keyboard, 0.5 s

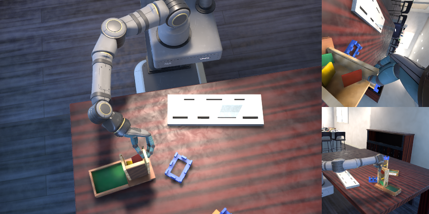R -92 1205 337, 22 59 -77, 93 11 35, 3, tips 13 29 105, 18 46 105, 3 45 105. Base. Camera 1398, -3 92 39, 100 3 0

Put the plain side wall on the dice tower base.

> a5 f13 w1 e1 l1 x3 thumb 5 22 -19 index -1 -16 -11 middle 0 -8 -6
